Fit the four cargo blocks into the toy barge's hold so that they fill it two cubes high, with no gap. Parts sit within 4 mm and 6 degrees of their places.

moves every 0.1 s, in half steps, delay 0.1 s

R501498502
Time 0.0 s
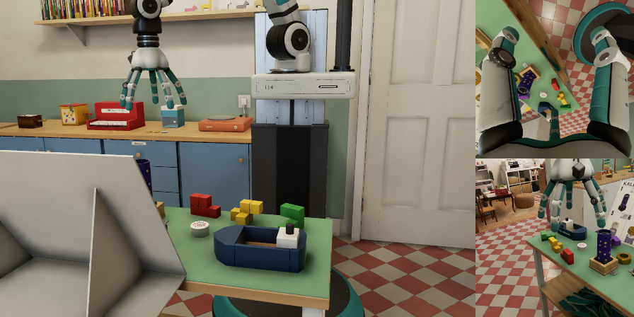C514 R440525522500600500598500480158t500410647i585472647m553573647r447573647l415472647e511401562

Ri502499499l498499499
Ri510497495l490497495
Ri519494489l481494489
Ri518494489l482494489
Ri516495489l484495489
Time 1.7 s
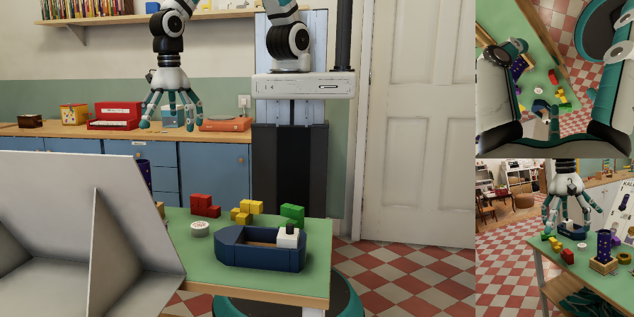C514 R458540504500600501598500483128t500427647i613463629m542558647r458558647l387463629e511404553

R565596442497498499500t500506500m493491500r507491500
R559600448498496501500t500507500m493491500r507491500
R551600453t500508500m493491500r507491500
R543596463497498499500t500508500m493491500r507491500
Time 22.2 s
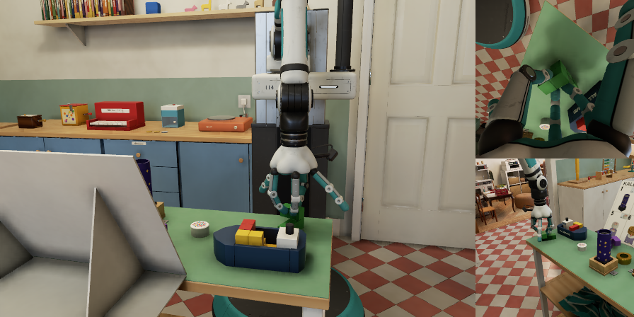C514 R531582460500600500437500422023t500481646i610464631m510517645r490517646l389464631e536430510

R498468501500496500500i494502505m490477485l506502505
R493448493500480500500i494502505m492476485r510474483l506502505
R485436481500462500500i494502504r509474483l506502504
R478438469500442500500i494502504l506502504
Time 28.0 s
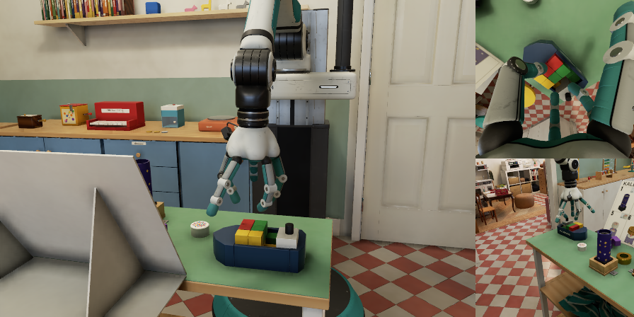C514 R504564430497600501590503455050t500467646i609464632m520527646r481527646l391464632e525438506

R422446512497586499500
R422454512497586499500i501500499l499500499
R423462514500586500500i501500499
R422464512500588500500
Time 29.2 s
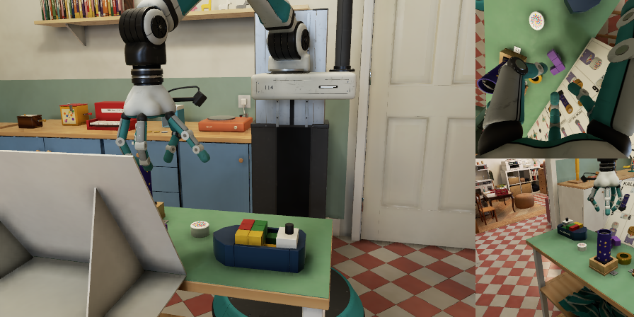C514 R455546438500600500426500433050t500467646i613463629m520527646r481527647l387464629e504437516

R464526507500542500500
R484526505498520501500
R497516502498506501500
hold
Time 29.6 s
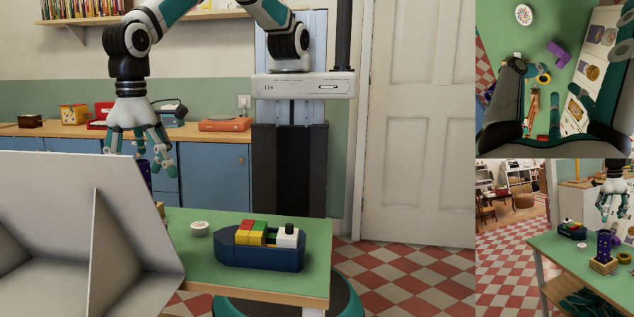C514 R448552439500600500411500455050t500467646i613463629m520527646r481527647l387464629e499443515

R501498502
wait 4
R503498501
hold
hold
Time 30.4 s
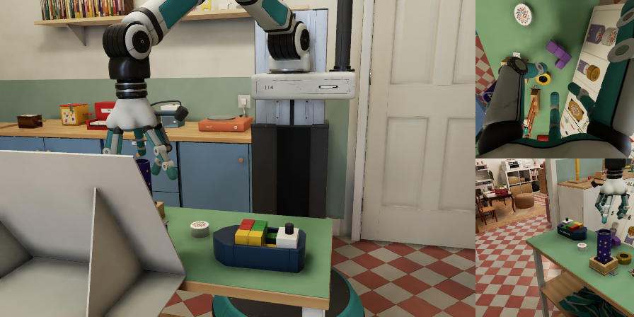C514 R448552439500600500411500454050t500467646i613463629m520527646r481527647l387464629e499443515

hold
Rt500478500i499500500m508511500r493510500l505501503
Rl517505513
Rm508511500r492510500l517505512
Rm508511500r492511500l518506511
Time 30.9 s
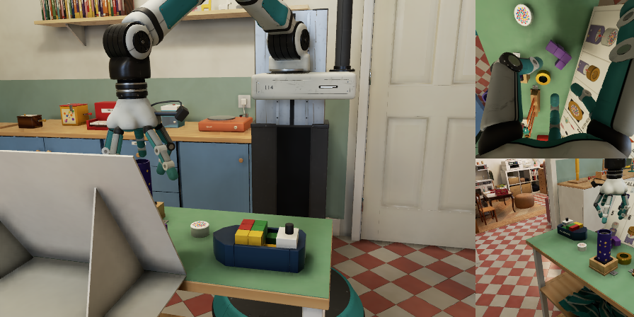C514 R448552438500600500411500454072t500451647i611464630m525534647r476533647l393465633e499443515

Rr493509500l519506509
Rl518506508
Rl515505505
Rl511504503
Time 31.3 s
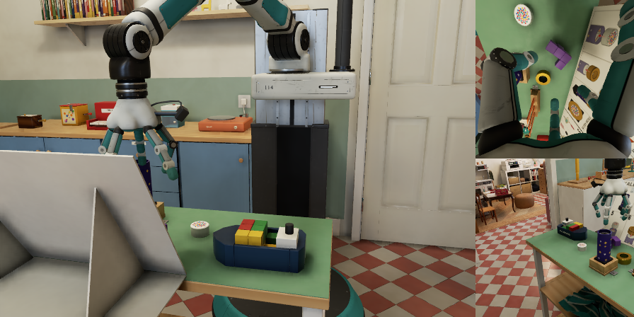C514 R448552439500600500411500454093t500445646i611463629m532544647r468543647l416472646e499443515

Rl508503501
Rl507502500
Rl507502500
Rl507502500
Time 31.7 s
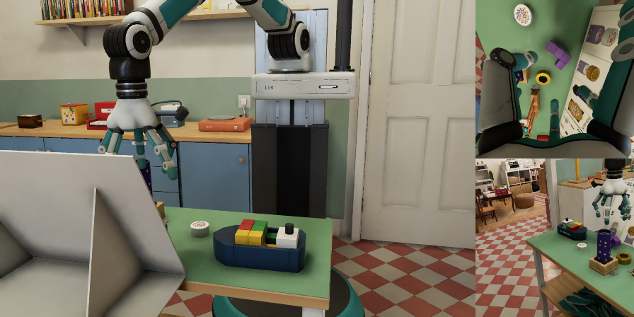C514 R448552439500600500411500454094t500445646i611463629m532545647r468544647l428477649e499443515

Rl507502499
Rl506502499
Rl506502499
Rl506502498
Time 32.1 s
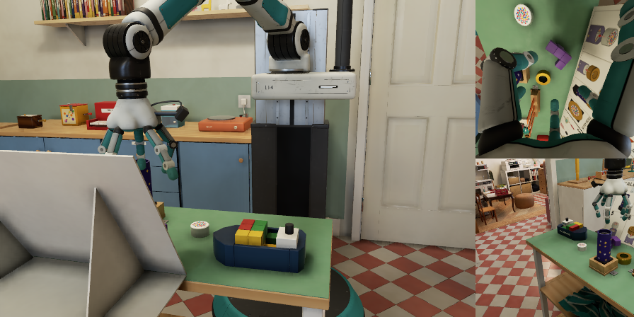C514 R448552439500600500411500454094t500445646i611463629m532545647r468544647l437479648e499443515

Rl505502499
hold
R501508502
R501520502
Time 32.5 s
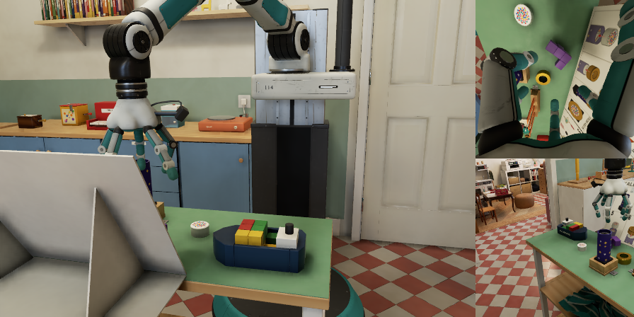C514 R448552439500600500411500454094t500445646i611463629m532545647r468544647l443481647e499443515

R501542502
R499560503
R498574501
R500578500
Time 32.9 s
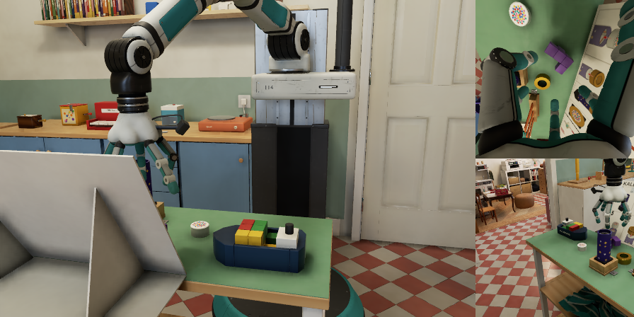C514 R448561438500600500411500454094t500445646i611463629m532545647r468544647l443482647e498448513

R501576502
R502570503
R501552502
R501534502
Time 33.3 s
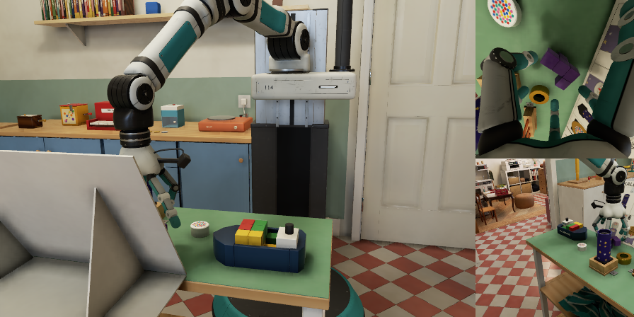C514 R448577438500600500411500454094t500445646i611463629m532545647r468544647l443482647e496459510

R500514500
hold
hold
Rt500508500m495494500
Rm496494500
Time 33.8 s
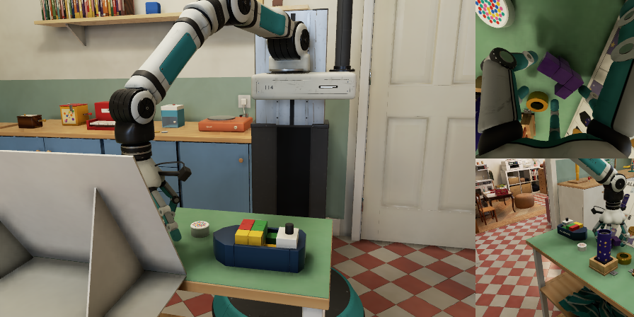C514 R448582438500600500411500454094t500445646i611463629m532545647r468544647l443482647e495463509

Rm496494500
Rm496495500
Rt500502500m496495500
Rt500505500
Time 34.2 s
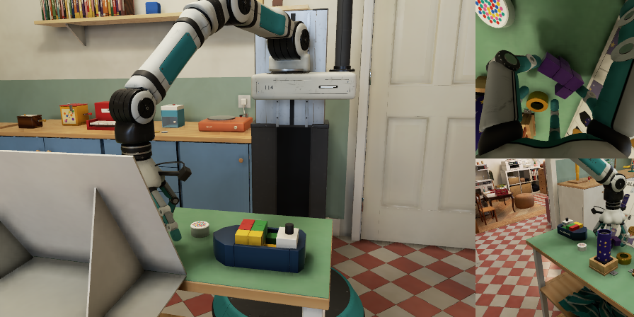C514 R448582438500600500411500454085t500452646i611463629m528539647r468544647l443482647e495463509

Rt500508499m497495501
Rt500510497m498494500
hold
Rt500508497
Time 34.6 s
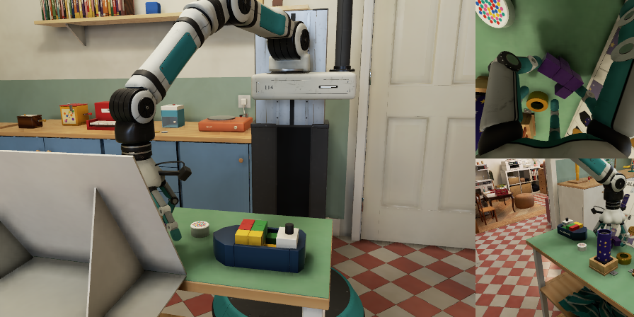C514 R448582438500600500411500454083t500455646i611463629m528539648r468544647l443482647e495462509

Rt500506498
hold
R499496503
R501484502
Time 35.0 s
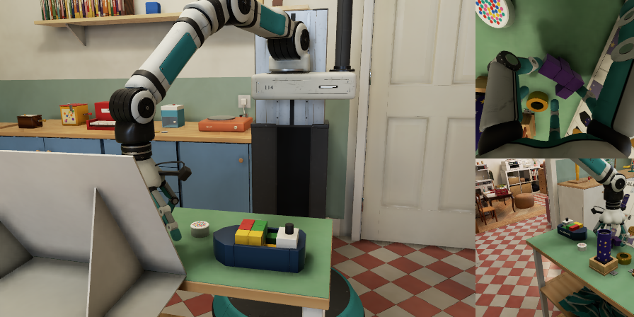C514 R448582438500600500411500454083t500456645i611463629m528540648r468544647l443482647e495463509

R504468502500496500500
R516452499500478500500
R530444495500458500500
R545448492500438500500
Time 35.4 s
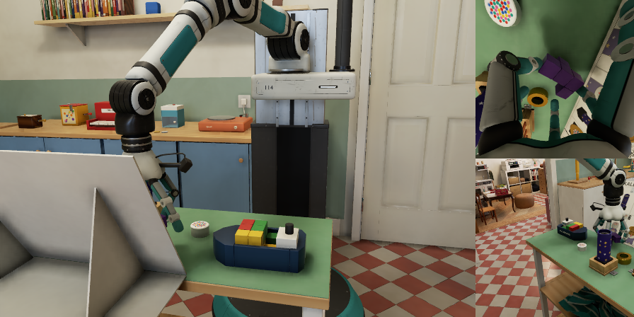C514 R449576438500600500414500448083t500456645i611463629m528540648r468544647l443482647e496458510

R554454491500422500500
R557460489500414500500
R559466488500414500500
R558472491500414500500
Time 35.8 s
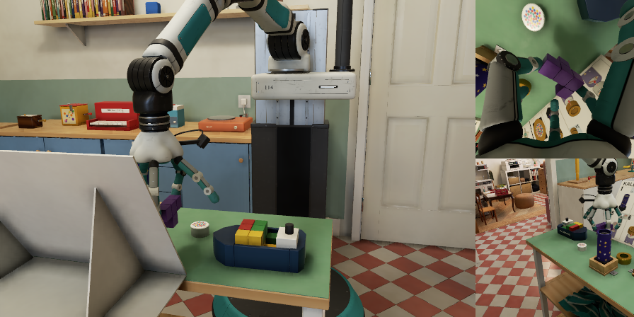C514 R460567436500600500453500411083t500456645i611463629m528540648r468544647l443482647e503448510

R558474491502414499500
R557476489502414499500
R557478489500414500500
R558480491500414500500
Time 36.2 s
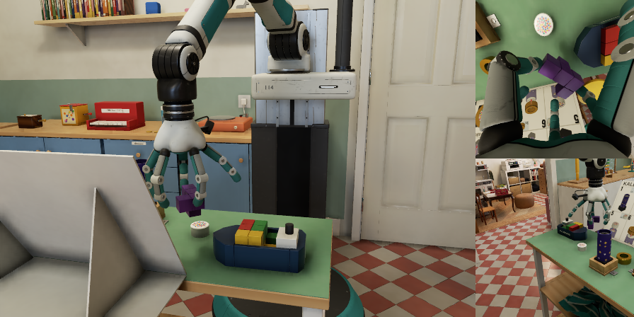C514 R472561433500600500516500401083t500456645i611463629m528540648r468544647l443482647e509442510

R558482491500416500500
R558484491500416500500
R557486489500414500500
R557488489502414499500
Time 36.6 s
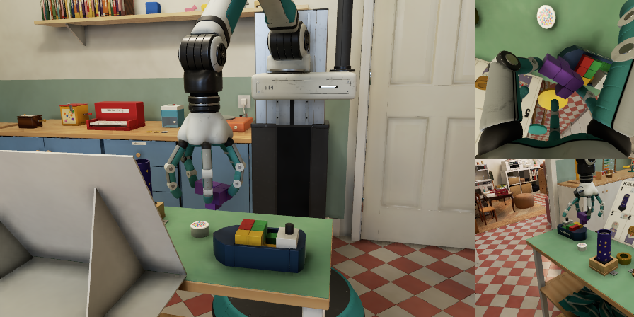C514 R485558430499600500572500430083t500456645i611463629m528540648r468544647l443482647e516437509

R557490489502414499500
R558492491499414498500
R557492492499414498500
R557494492500414500500
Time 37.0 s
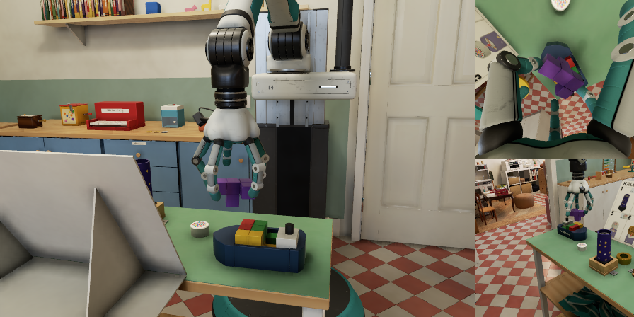C514 R498556428500600500599500488083t500456645i611463629m528540648r468544647l443482647e522436508

R557498489500414500500
R557504489499414498500
R556510490499416498500
R549518492500424500500
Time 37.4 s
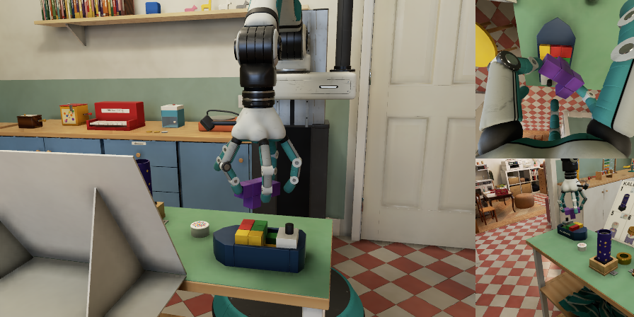C514 R510556425500600500586500550083t500456645i611463629m528540648r468544647l443482647e528435507

R541526493500436500500
R527530497500460500500
R512528500499482498500
R501516502499494498500
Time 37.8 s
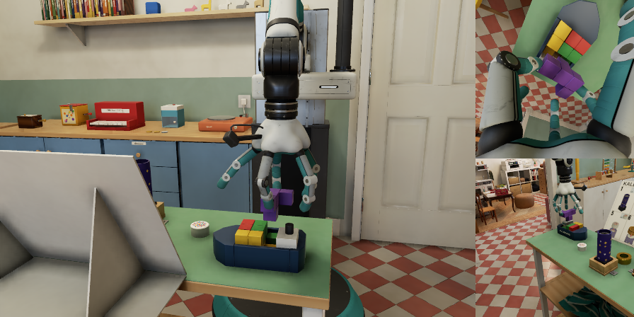C514 R519562423500600500555500584083t500456645i611463629m528540648r468544647l443482647e532439504

R499504503
hold
hold
hold
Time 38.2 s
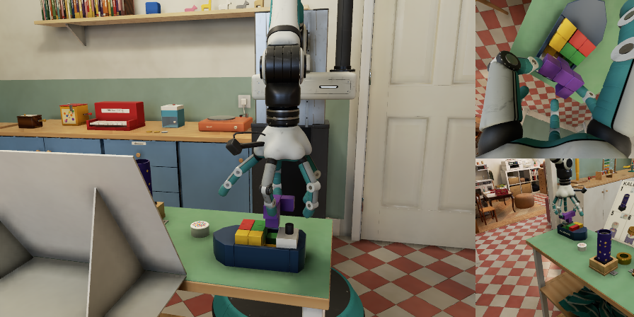C514 R520564423500600500552500585083t500456645i611463629m528540648r468544647l443482647e532440504

hold
R497498502
R495498503
hold
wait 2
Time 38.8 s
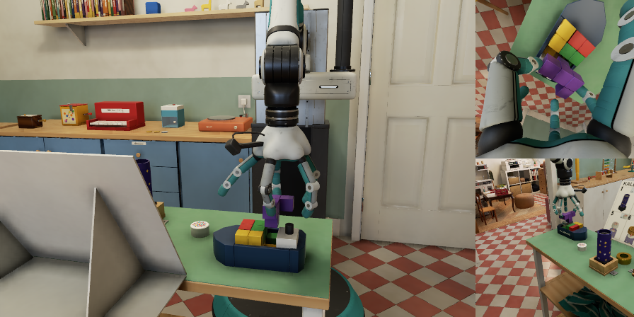C514 R519564423500600500553500585083t500456645i611463629m528540648r468544647l443482647e531440504

R497498499503500501500
R496500498506500498500
R498502497508500497500
R498506497506500498500
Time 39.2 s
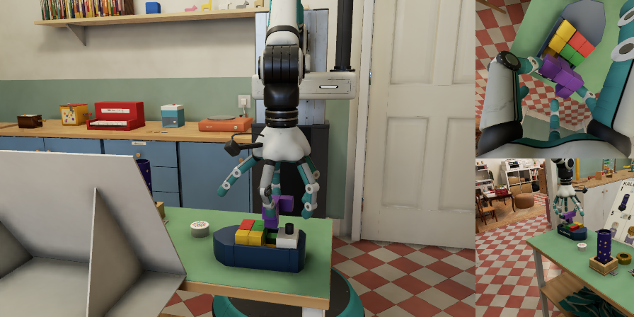C514 R519565422501600503553497585083t500456645i611463629m528540648r468544647l443482647e531441503

R497510499
R498516504
R498526504
R498534501
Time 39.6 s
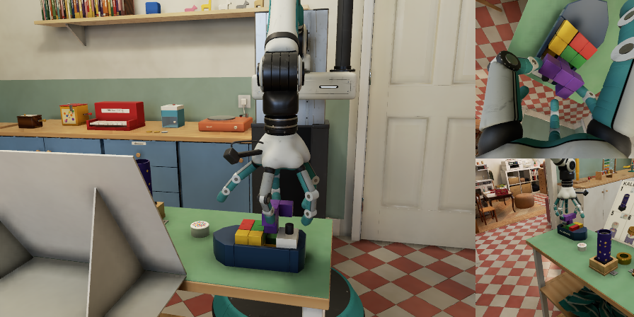C514 R519568422501600505553495585083t500456645i611463629m528540648r468544647l443482647e531445501

R498538501
R499540503
R499532503
R499522503
